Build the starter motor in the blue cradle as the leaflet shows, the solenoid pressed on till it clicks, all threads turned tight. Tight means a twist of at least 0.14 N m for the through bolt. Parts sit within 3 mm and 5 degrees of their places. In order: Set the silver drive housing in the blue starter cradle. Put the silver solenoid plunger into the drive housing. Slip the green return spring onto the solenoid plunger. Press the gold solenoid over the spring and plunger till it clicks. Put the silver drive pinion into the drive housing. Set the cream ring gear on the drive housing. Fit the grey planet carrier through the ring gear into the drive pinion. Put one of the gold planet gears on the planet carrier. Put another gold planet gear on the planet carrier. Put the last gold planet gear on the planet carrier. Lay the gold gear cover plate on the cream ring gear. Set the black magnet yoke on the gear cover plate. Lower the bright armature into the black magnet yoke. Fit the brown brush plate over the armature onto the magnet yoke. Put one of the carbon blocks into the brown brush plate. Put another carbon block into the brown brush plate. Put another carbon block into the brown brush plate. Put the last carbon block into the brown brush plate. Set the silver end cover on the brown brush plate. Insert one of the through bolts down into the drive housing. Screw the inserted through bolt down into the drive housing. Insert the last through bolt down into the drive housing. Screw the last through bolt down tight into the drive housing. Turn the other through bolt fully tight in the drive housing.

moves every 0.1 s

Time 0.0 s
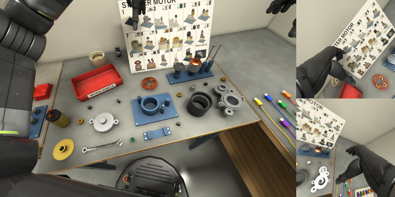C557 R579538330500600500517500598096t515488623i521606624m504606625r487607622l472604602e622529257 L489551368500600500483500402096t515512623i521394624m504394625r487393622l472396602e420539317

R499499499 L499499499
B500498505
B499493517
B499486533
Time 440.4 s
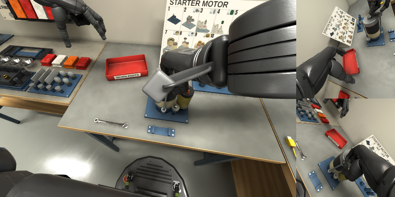C557 R511565303496599512465488593000t516534606i519556608m506544566r490542559l479541553e601525280 L448554342501600500409501458094t515508624i524399625m506398625r490459566l479461559e378546288

R498499498500498500500t499500500i500499500m500501499r500500499l500500499
R498500499500487500500t500499500i500501500l500500499
R498500499499468500500t501498500i500502500
R500500500500455500500t501497500i500503500
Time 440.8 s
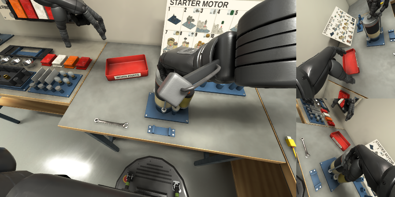C557 R511565302494599510446489584003t515533606i518557608m506545565r490542558l479541553e606530279 L448554342501600500409501458094t515508624i524399625m506398625r490459566l479461559e378546288

R501499500500452500500t501496501i500503500
R500499500500452501500t500496500i500503500e509537500
R499498500500450501500t500499500i499503500m500499503r500500502l500500502e495543512
R499499500501448501500t501501500m500499505
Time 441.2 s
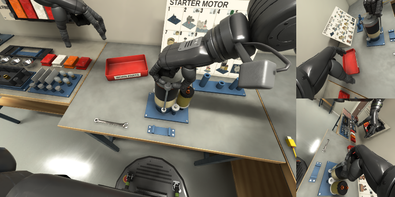C557 R510565302489599503405489531009t516529606i518561608m506544566r490542559l478541553e610546279 L448554342501600500409501458094t515508624i524399625m506398625r490459566l479461559e378546288

R499500499501447501500m500499507l501498503
R499500498500446500500r500500502l501498503
R499499497500445500500t501501500l501499503
R500499498500449500500m500500502r500500502l500500502e458501526
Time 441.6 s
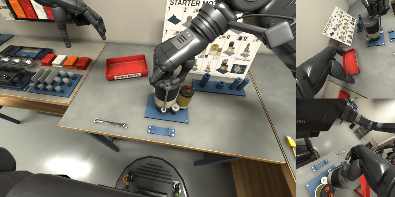C557 R509565302489599494410488457007t517531607i518562608m506543572r490541562l479539557e597555289 L448554342501600500409501458094t515508624i524399625m506398625r490459566l479461559e378546288

R500499498501466500500r500500502l500500502
R501499499501486500500
Rr500500502
Rl500500501
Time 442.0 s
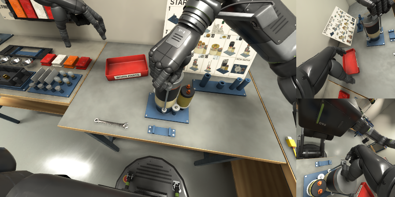C557 R510565301491599492427488432007t517531607i518563608m506543574r490541564l479539559e590555293 L448554342501600500409501458094t515508624i524399625m506398625r490459566l479461559e378546288

hold
R500500499500497500500t500505500i501494500r500499502
R500499498500492500500
R500499498500490500500
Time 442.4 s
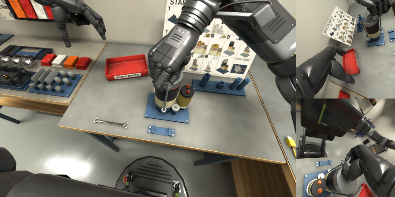C557 R510565301491599491431488429002t517533607i518558609m506543574r490541566l479539559e588555294 L448554342501600500409501458094t515508624i524399625m506398625r490459566l479461559e378546288

R500499498500491500500t500498499i501494499
Rt500499499i500498499
R500500498500501500500t501503497i501496497m500500499r500500499l500500499
R501500499501515500500m500500497r500500497l500501498e516497493
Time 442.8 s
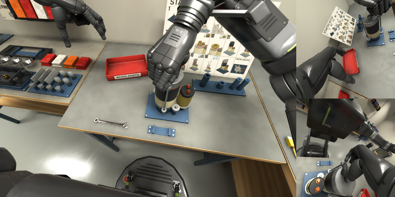C557 R510565301492599490436487424002t518532606i519555608m506543574r490540566l479539559e587555295 L448554342501600500409501458094t515508624i524399625m506398625r490459566l479461559e378546288

R502500500501536500500t500505498l501500497
R502499499500552500500i500496499m500500497r500500497l501501498
R502499498500558500500i500496498m500500498r499500498l500501498e548489468
R502499498500556500500i500495498m500501498r499501498
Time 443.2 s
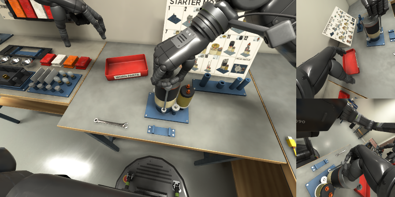C557 R510565302489599497404489476000t516534606i519556608m507543570r490540563l479540556e602552285 L448554341501600500409501458094t515508624i524399625m506398625r490459566l479461559e378546288

R501499498500553501500e532470470
R501499498500550501500t502504498i501494497m500500498r500501498l500500498
R501499497501548501500
R500499497501547501500
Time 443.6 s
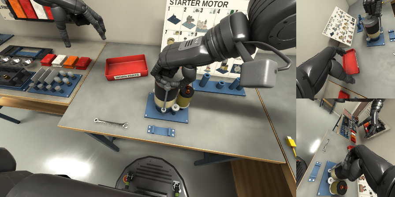C557 R510565303490599504408489538001t516534606i519556608m507544568r490541561l478540555e611540276 L448554342501600500409501458094t515508624i524399625m506398625r490459566l479461559e378546288

R500499497500548500500
R500499497500550500500
R499499497501543500500
R499499498502525501500
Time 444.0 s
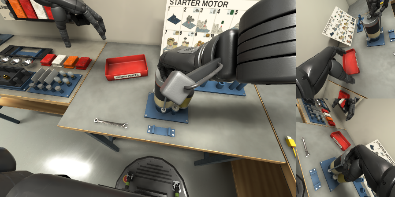C557 R511565303495599510458489590000t516534606i519556608m507543568r490541560l478540554e603526279 L448554342501600500409501458094t515508624i524399625m506398625r490459566l479461559e378546288

R499499498501509501500t503503499i501495497m500501499r500500499
hold
Rt503502499i501496497m500500501r500500501l501500501
Ri501496498r500500501
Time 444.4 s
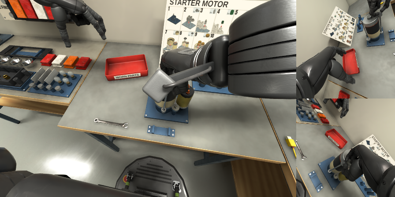C557 R511565302495599511465488593001t516534606i519556608m507544567r490541560l478540554e601524280 L448554342501600500409501458094t515508624i524399625m506398625r490459566l479461559e378546288

R498499498500499499500t501501500i500498499m500500501l500500501
R498499498500497500500t500499500i500501500m500500499r500500499l500500499
R498500498500482500500
R499500499500464500500t501498500i500502500m500500499l500500499
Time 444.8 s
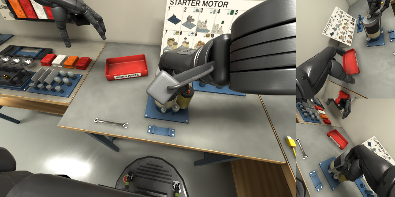C557 R511565302495599510456488589002t516534606i519557608m507544567r490541560l478540554e604526279 L448554342501600500409501458094t515508624i524399625m506398625r490459566l479461559e378546288

R501499500500454500500t500497500i499503500
R501499501500453501500t500495500i499504500
R500499500500452501500t500497500e505539504
R499499500501450501500t501500500i500503499m500500504r500500502l501499502e493543514
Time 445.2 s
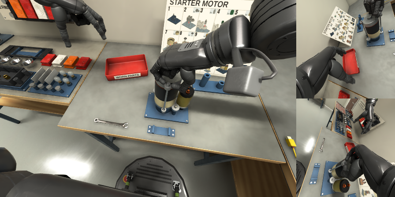C557 R510565302490599505411489544008t516529606i518561608m507544567r490541560l478540554e611541277 L448554342501600500409501458094t515508624i524399625m506398625r490459566l479461559e378546288

R499499499501448501500m500500505r500498503l501498503
R499499499500447500500t501502500m500500506r500498504
R499499498500446500500l500500502
R499499498500445500500r500500502l500500502
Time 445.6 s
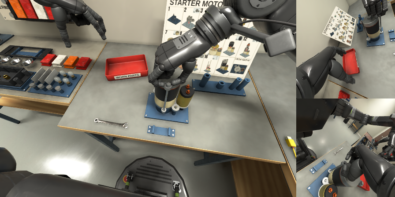C557 R510565302489599496405488472007t517531606i518563607m507544573r490539563l479538557e601554287 L448554342501600500409501458094t515508624i524399625m506398625r490459566l479461559e378546288

R500499498501451501500r500500502e461501524
R500499498501470501500m500500501l501500502
Rr500501502
Rl500501501
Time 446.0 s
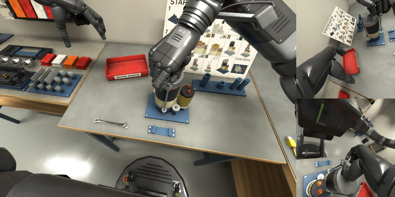C557 R510565301490599492428487432007t517531606i518563607m507544574r490540565l479538559e591554293 L448554342501600500409501458094t515508624i524399625m506398625r490459566l479461559e378546288

hold
Rt501501500i500499500
R500500499500496499500t500505500i500495500
R500500498500490499500
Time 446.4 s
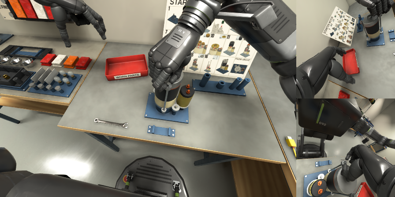C557 R509565301491599492429488431005t518532606i518562608m507544574r490540566l478539559e590554293 L448554342501600500409501458094t515508624i524399625m506398625r490459566l479461559e378546288

R501499498500489500500i501495500
R500499498500492500500t500498500i500495500
R500500498500497500500i500495500
R500500498500503500500t500499500i500500499
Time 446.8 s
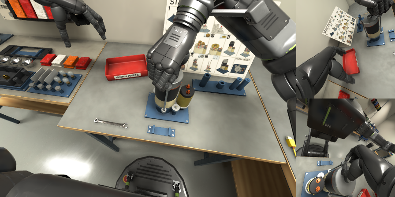C557 R509565301492599490437488423002t518532606i519556608m507544574r490540566l478539559e586554295 L448554342501600500409501458094t515508624i524399625m506398625r490459566l479461559e378546288

R502500499500520500500t500505498i500498498m500500499r500500498l501500499e521498490
R503500500500540500500m500500497r500500497l501500498
R503499499501554500500l501500497
R502499499501558500500t501503499i501496498m500500497r500500497e548487467
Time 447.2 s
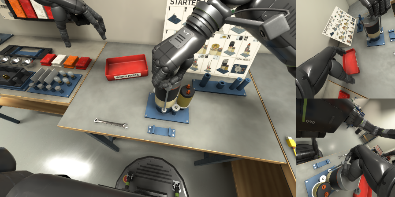C557 R510565302490599494413488452001t517534606i519557607m507544572r490540564l479539558e599552288 L448554342501600500409501458094t515508624i524399625m506398625r490459566l479461559e378546288

R502499498500556501500i501495498m500500497l500501498
R501499498500552501500t502504499i501494498m500500497r500501498e530470471
R501499498500549501500
R501499497500548501500t502505498i501494497m500500498r500501498l500501498
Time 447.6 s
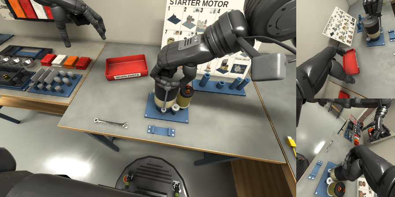C557 R510565303489599504406489534001t516534606i519556608m507544569r490541562l479540556e611541277 L448554342501600500409501458094t515508624i524399625m506398625r490459566l479461559e378546288

R501500497500547500500e497463493
R500500497500548500500
R500500497501550500500e470464514
R500499497501540500500
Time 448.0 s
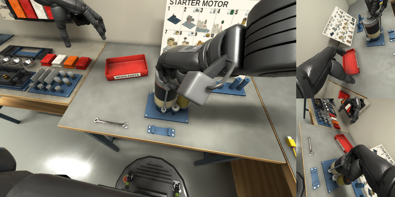C557 R511565303494599510448489585001t516534606i519556608m507544567r490541560l479541554e606527277 L448554342501600500409501458094t515508624i524399625m506398625r490459566l479461559e378546288

R499499498501521500500t502503498i501495497
hold
hold
Rt503503499i501496498m500500501l500499501
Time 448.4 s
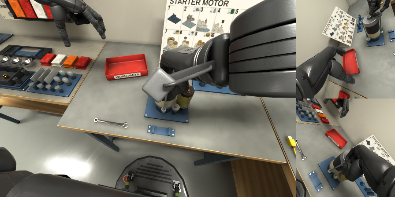C557 R511565302495599511465488593001t516534606i519556608m507544567r490541560l479541554e601523279 L448553342501600500409501458094t515508624i524399625m506398625r490459566l479461559e378546288

Rt502502499i501497498
Rt500501500i500499500m500500501l500500501
R499500498500495500500t500499500i500501500m500500499l500501499
R498500498500479500500t500498500m500500499
R499500499500462499500t501497500i500502500
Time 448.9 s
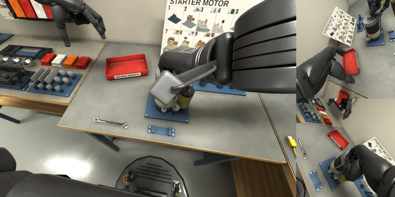C557 R511565302495599511459488591002t516534606i519557608m507544568r490541560l478541554e604526278 L448553342501600500409501458094t515508624i524399625m506398625r490459566l479461559e378546288

R501499500500453500500t500497500i499503500
R501499501500452501500t500497500i499504500
R500499500500451501500t500499500i499504500m500500502r500500502l500500501e505540505
R499499500501450501500t501501500m500500504e492541515
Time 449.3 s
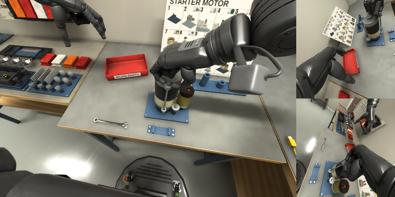C557 R510565302490599504409489541008t516530606i518561608m507544567r490541560l478541554e611541277 L448554342501600500409501458094t515508624i524399625m506398625r490459566l479461559e378546288

R499499499501448501500m499500505l500500502
R500500499500446500500t501501500m499500505r500500502l501498503
R500499498500445500500m500500502l501498503
R499499498500445500500m500500502r500500502l501499503
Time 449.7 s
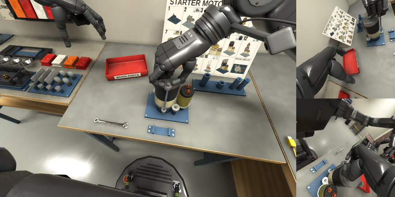C557 R510565302489599495406488468007t518531606i518562608m506543573r490541563l479539557e601553287 L448554342501600500409501458094t515508624i524399625m506398625r490459566l479461559e378546288

R499499498501454500500r500500502l500500502e462499523
R500499498501475500500l500500502
Rr500499501
R502500498r500499501
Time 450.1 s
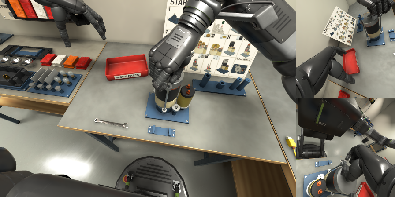C557 R510565301491599492427488432007t517531606i518562608m506543574r490541565l479539559e591553293 L448554342501600500409501458094t515508624i524399625m506398625r490459566l479461559e378546288

hold
hold
hold
R500500499500500500500
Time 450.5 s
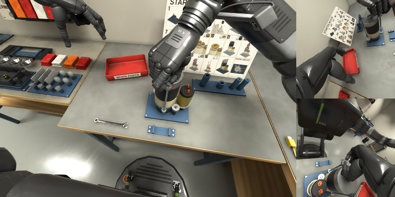C557 R509565301491599492427488433007t517531606i518562608m506543574r490540566l479539560e591553293 L448554342501600500409501458094t515508624i524399625m506398625r490459566l479461559e378546288

R500500499
hold
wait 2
R500499499500494500500t500502501i500497500
R501499499500489500500t500504501i501494500
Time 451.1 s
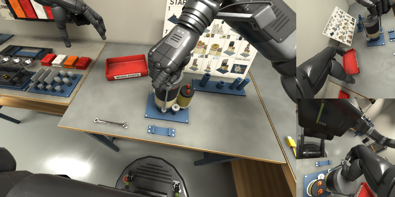C557 R509565302491599492429488431006t517532606i518562608m506543574r490540566l479539560e590553293 L448554342501600500409501458094t515508624i524399625m506398625r490459566l479461559e378546288

R501499499500489500500t500504500
R501500498500493500500t500499500i501494500
R500500498500499500500i501494500
R500500498500506500500t500501499i500498498
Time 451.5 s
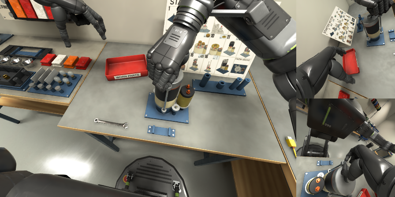C557 R509565301492599491436488424002t518532606i519556609m506543574r490540566l479539560e587553295 L448554342501600500409501458094t515508624i524399625m506398625r490459566l479461559e378546288

R502500499500525500500t500504498i500498497m500500498r500500498l500500498e526497487
R503500500500545500500m500500497r500500497
R503500499500556500500l500500497
R502499498500558501500m500500497r499501498
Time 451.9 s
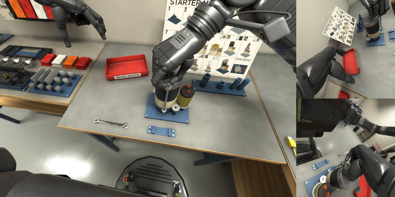C557 R510566302490599496406489466000t516535605i519556607m506544571r491540563l479539558e601551287 L448554342501600500409501458094t515508624i524399625m506398625r490459566l479461559e378546288

R501499497501555501500r499501498l500501498e537475468
R501499497501550501500m500500498e526463471
R500499496500548501500
R500499496500548501500
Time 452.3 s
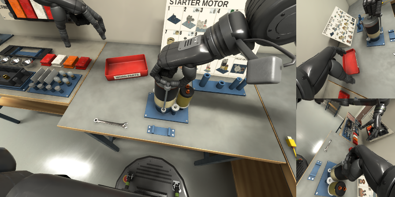C557 R510566303489599504405489530000t516535605i519556607m506544569r490541561l478540556e612538275 L448554342501600500409501458094t515508624i524399625m506398625r490459566l479461559e377546288

R499499496500547501500
R499499496500547500500e480469509
R498499497500548500500t503501500e466478523
R498498497501535500500
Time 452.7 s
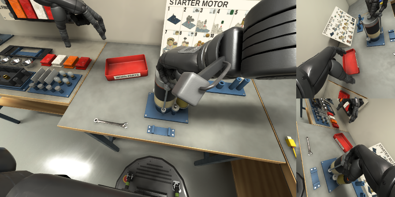C557 R511566303494599509451489587000t515535605i519557607m506544569r490541561l478540556e605527278 L448554342501600500409501458094t515508624i524399625m506398625r490459566l479461559e378546288

R497498498502517500500
R498499499501505500500
Rt504502498
hold
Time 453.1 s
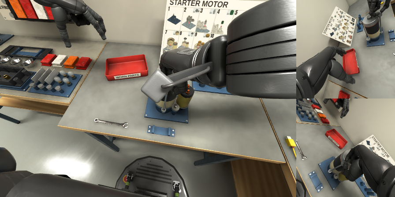C557 R511565303495599511465488593001t516534607i519556607m506544569r490541561l478540556e601525281 L448554342501600500409501458094t515508624i524399625m506398625r490459566l479461559e378546288

R499500499t502502499i500499500
R499500499500499500500t499500500
R499500499500492500500t499499500i500501500
R499500499500474500500t500498500i500502500
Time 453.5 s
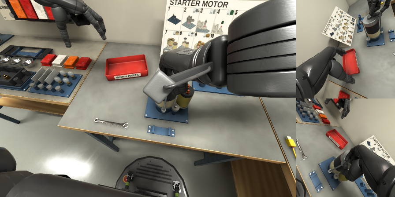C557 R511565303495599511463488592001t516534606i519556607m506544569r490541561l478540556e602526280 L448554342501600500409501458094t515508624i524399625m506398625r490459566l479461559e378546288

R499500500500458500500t500497500i500503500
R501499500500451500500t500497500i499503500
R501499500500452500500t500497501
R499499500500450501500i499503500m500500501r500500501l500500501e500543509
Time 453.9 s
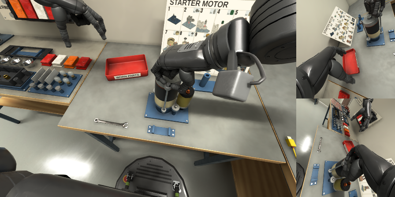C557 R510566302491599506415489551006t516530606i518559607m506544569r490541561l478540556e611539277 L448554342501600500409501458094t515508624i524399625m506398625r490459566l479461559e378546288

R499499500500449501500t501501500m500500502r500500502l500500502
R499499499500447501500i500502500
R499499498501446501500m500500502
R499499498501445501500m500500502r500500501
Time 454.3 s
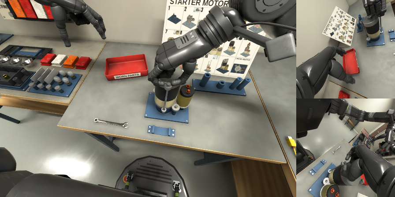C557 R509565302488599497402488481007t517531606i518562607m506543571r490541563l478540557e603553285 L448554342501600500409501458094t515508624i524399625m506398625r490459566l479461559e378546288

R499499498500445500500m500500502r500500502l501500501e455505528
R500500498500460500500m500500502
Rr500499501l501499501
R502500498r500499501
